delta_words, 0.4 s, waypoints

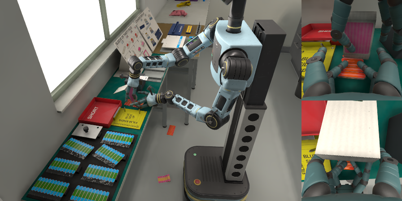R -135 819 1152, -13 99 4, 29 0 96, 112, tips 19 -66 131, 19 66 131, -19 79 125, -19 -19 132. L -112 846 1124, -91 30 28, 29 0 96, 112, tips 19 66 131, 19 -66 131, -19 -17 130, -19 21 129. Base. Camera 1675, -2 60 80, 100 3 0

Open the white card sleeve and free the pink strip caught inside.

R left 2 up 13 tipaway 0 close 1i500500500m500500500r500500500 L right 1 down 6 tipright 1t500500500i500501500m500505499r500502501 B500500500
